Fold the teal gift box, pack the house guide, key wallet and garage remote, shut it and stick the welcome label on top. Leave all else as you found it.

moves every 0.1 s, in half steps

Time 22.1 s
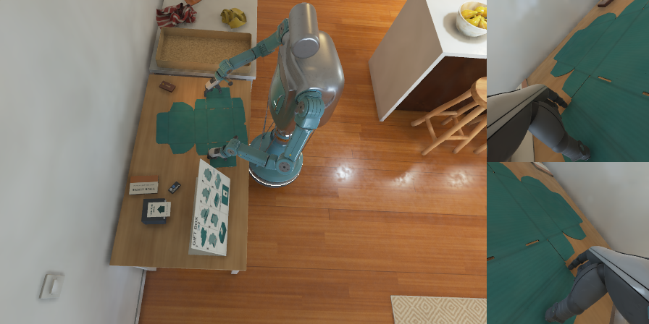C566 R478881539506600502405506469057t515497624i515596625m506544574e558827588 L491882425506600500599494490057t515502625i515404625m506456574e579824395

R502488498t500505500i500498500 L514488498500498498500t500496500i501500500
R494476498t500506499i500499500 L496476498t500495500
R486478494498494500500t500507495 L486478502500506500500t500492495i500498500
R484492488496486502500t500510488i500501500 L482492508502514502500t500490488
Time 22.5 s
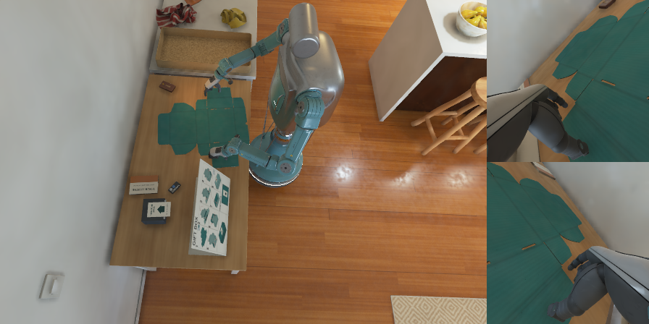C566 R477878538506600502406506466049t515505623i515594625m506544574e556826588 L492878424506600499599493490051t515496624i515403626m506456574e579823393

R478502480496472504500t501511484 L472500514502526506500t501489483
R470502474494462506500t501510487 L464502518504538508500t501491487i500499500
R464502468494456508500t499501499i500494500 L456502520504544510500t499498498i500504500
R462502466492454510500t499504503i500484501m500500498 L454502522504546510500t499496503i500514501m500500498
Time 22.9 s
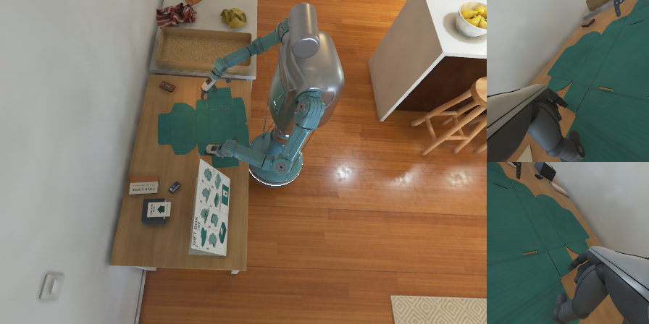C566 R471878533502600500418501443037t516517609i515593625m506544574e549823588 L484878428501600501594499465039t516484609i515403626m506456574e572820393

R462502468492454508500t500502498i500496499m500500499 L454502522506546510500t500498498i500503500m500501500
R462504472492456508500t501501495i500496490m500500501 L456504518506544510500t501499496i500503497m500500501
R462506480494464508500i500494482m500500501 L460508510504536510500i500506488m500500501
R466510490496474506500t500501499i501492485 L464510500502528508500t500499499i500510485
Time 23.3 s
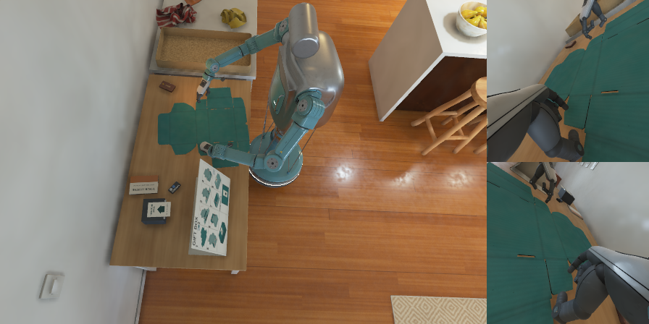C566 R463879527497600494440493421029t516518607i515581616m506544574e539818583 L475879432495600505578507438032t516482607i515414622m506457575e562817395

R476510500498484504500t500502500i501496497 L476510494502516504500t500498499i501510485
R484510506498492502500t501510498i501495503m500500498 L486508492t500496499i500504499m500500499
Rt500501500i500500498m500499500 L494506492500502500500t501489497i501508502m500500497
R498502502m500500501 Lt501500500i500502497m501500500
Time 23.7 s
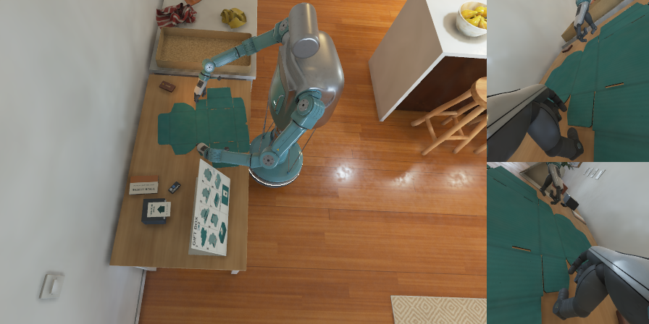C566 R459881527495600492446491416020t517523606i516575611m506543573e535817580 L471881431494600506573509432022t516477606i515424613m506456573e557816398

Ri500501497m500500501 Lt500503501i501499495m500500501
Ri500497499 Li500497496
R500502500t500504499i501491498m500500498 L500502500i500501499
R500516502500502500500t500499500i500499500m500501500 L496516504500502500500
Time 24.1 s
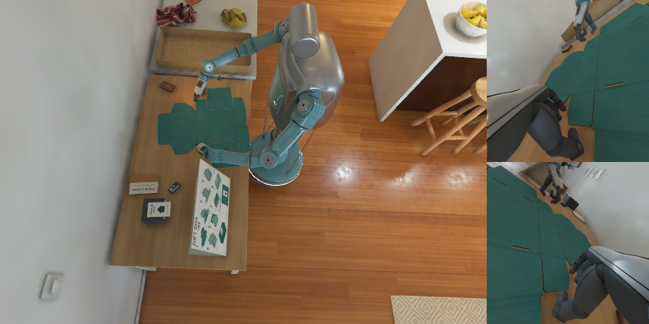C566 R459881527495600492446491416022t516521606i517572607m506543574e535817580 L471881430494600506573509432025t516480607i516424608m506456574e557816398

R500528502500504500500t500499500i500502500m500500501 L492530508
R500530502m500500501 L494530506500502500500
R502522500 L498522502
R502512500 L500512500
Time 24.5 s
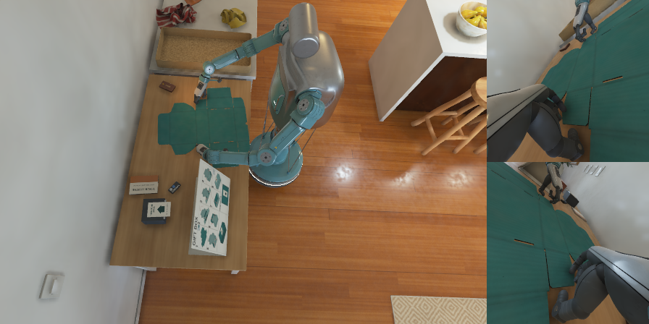C566 R459886528495600492445491417024t516520606i517574607m506544575e535819577 L470886432494600506572509431024t516480606i516426608m506456574e554816403

hold
Rt501499501
Lt500501501
L500508502
R502506494t501498501 L500506506i500499500
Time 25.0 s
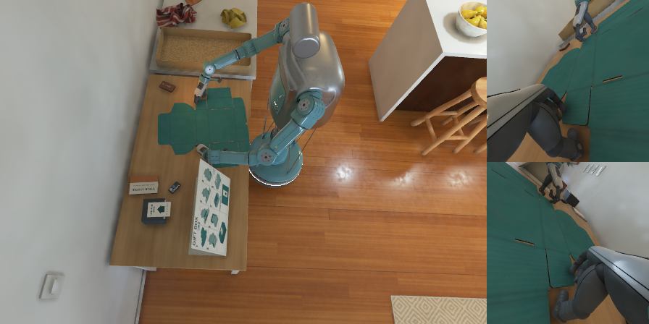C566 R459886528495600493445491417023t516520606i517574607m506544575e535819577 L470886432494600506572508431024t516480606i516426607m506456574e554816403

R502504488t501498502 L498502512
R502502486 L498502514
R504502486t502499501 L498500512
R504498490 L500494508
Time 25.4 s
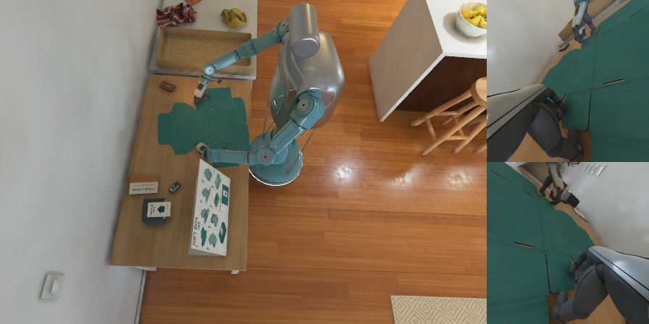C566 R459886526495600493445492417025t515519607i517574607m506544575e535819577 L469886434494600506572508431025t516481606i516425607m506456574e554817403

R502490494 L500488506t501500501i500501500
R502478494t503501500 L500478506t502500500
R502468490 L500470508
R502464486 L500462514t503499499
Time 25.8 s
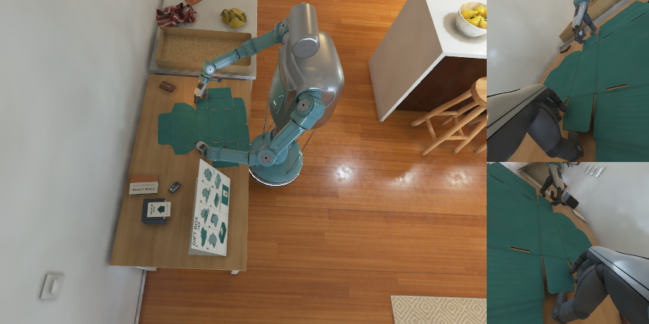C566 R459882525495600493445491417026t516517608i517574607m506544575e535818579 L469882434494600506572508431026t515482608i516426607m506456574e555816401

R502460478t503503499 L498458522t503498499
R504456470 L496458530
R504460464t503504498 L496462536t503497499
R504478460 L496476540
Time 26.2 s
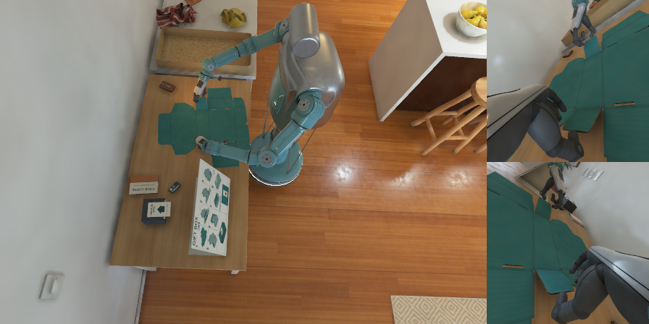C566 R460873521495600493445491417026t516518607i517574607m506544575e534817580 L469873439494600506572509431026t516482607i516426607m506456574e555815399

R506494456 L496494544t503497499
R506506450t503504499 L494506550t504497499
R506516444t503504499 L494516554
R506526444 L494526554t504498500
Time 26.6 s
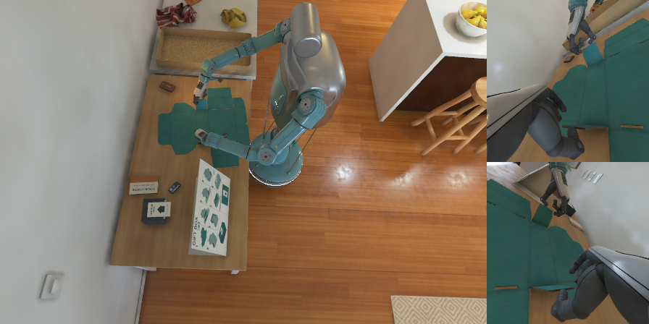C566 R461868512495600492445491417022t519521605i517574607m506544575e533817576 L468868447493600506572509431022t518478604i516426607m506456574e552814402

R506536450t500501501 L494534548t501501501
R504544450t498498502 L494542548t499503502
R502536446t498496502 L494546548t496506503
R508532458t498497501 L496532546t497503502
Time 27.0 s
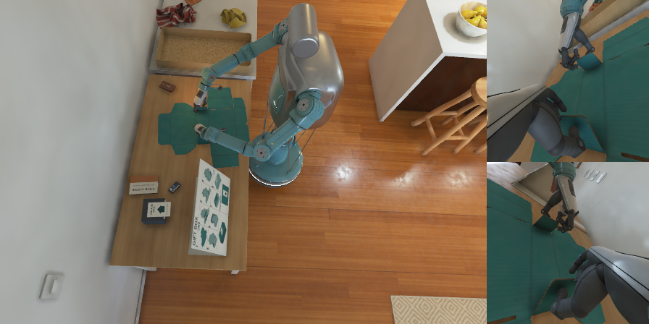C566 R462873501496600493445491417022t519522605i517574607m506544573e532819569 L466874458495600506572508431023t519479606i516426607m506456574e550817409

R508540468t497498501m500500502 L500536536
R504542478 L498538522
R500538488 L498536512t499500500
R500530494 L500530506
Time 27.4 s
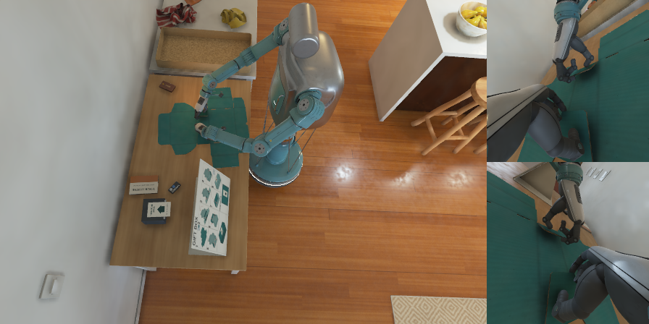C566 R463881496496600493445491417024t516520606i517575608m506544575e532820562 L466881463494600506572509431024t517480607i516426608m506456574e549818416

R500524498t500499501 L500526502
R500520500 L498520500
R500510502i500498500 L500508500t500501500
R500492504 L500490498
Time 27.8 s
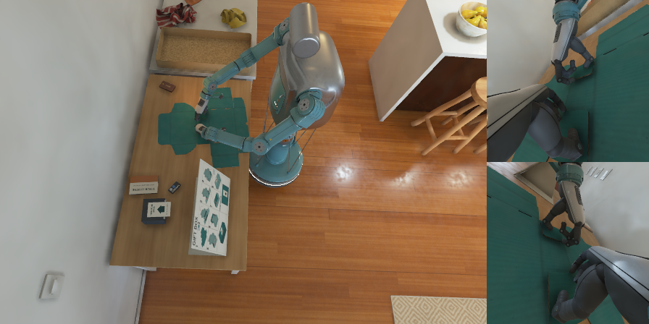C566 R463884495495600492445491417025t516520606i517575608m506544575e532820560 L466884464494600506572509431024t516480606i516425607m506456574e548818418

R500470506t500501501m500500499 L500470496
R498450514t500503500i500496499m500500497 L502450486
R498444526t500500499i500499500m500500499 L504444476
R494450544t500499500m500500501 L504448458
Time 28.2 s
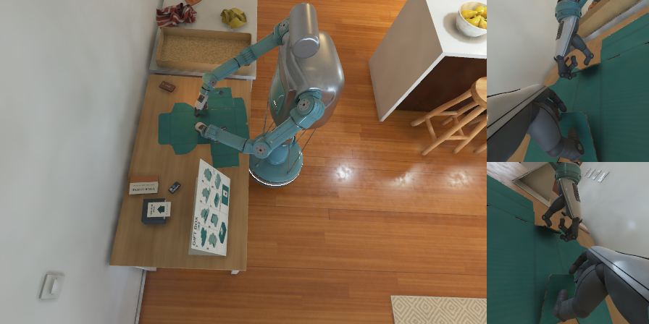C566 R462875498495600493445491417022t516521606i517573607m506544573e532820566 L467876461494600506572509431024t516481606i516426607m506456574e550818412

R492454556i500502500 L506452444
R492454558i500501500 L508454440
R496456556 L510456444
R506470558 L520472446
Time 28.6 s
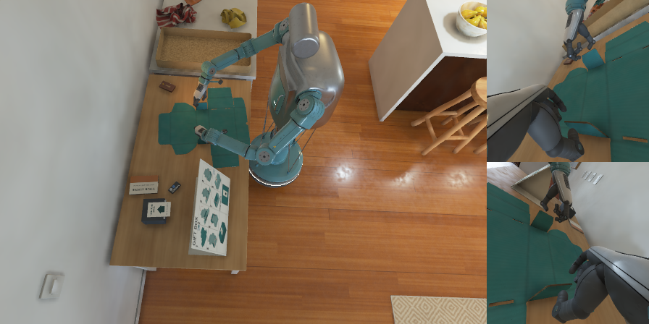C566 R461866510495600493445491417024t516520607i517574608m506544574e533817577 L468865449494600506572509431024t516481606i516426607m506456574e553815401

R523490568500498500500 L536490440e538490446
R545506590500494500500e545488584 L563508421500504500500
R563518610498492500500 L585518407502510502500
R571530615498488500500 L595530403502512502500
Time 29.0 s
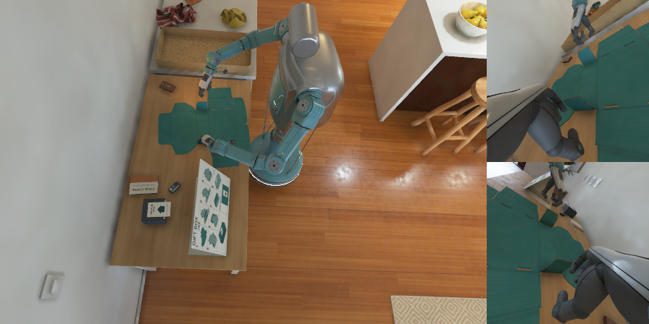C566 R470866529495600492447490415024t516520607i517574608m506544574e542814594 L480866432493600507570510429024t516481606i516426607m506456574e566812387

R571538609498488500500 L593538409502512500500
R561550590498490500500 L577550425502510500500
R547558568 L560556446
R532552544500498498500 L542552464500502498500
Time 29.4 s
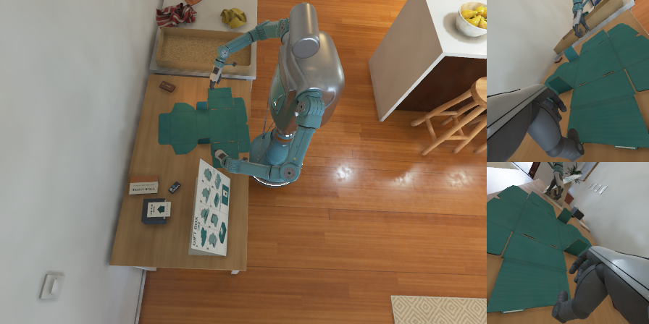C566 R483876548494599490454489412024t516520607i517574608m506544574e555811607 L497875416493599508565511425024t516481606i516426607m506456574e581810379

R520540528 L526540478
R508522512 L512524490
hold
R500502500
